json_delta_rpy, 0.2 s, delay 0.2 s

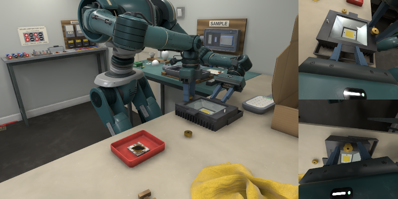R 376 -60 66, 1 -1 -100, -9 100 -1, 54. L 475 1 51, -19 -80 -57, -97 23 0, 39. Base. Camera 727 -794 375, -56 74 -37, 80 59 -3

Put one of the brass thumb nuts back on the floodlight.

{"right": {"position": {"x": -0.2, "y": -0.2, "z": -0.3}, "rotation": {"roll": 0.2, "pitch": 0.4, "yaw": 24.7}, "grip": 0.14}, "left": {"grip": 0.00}}
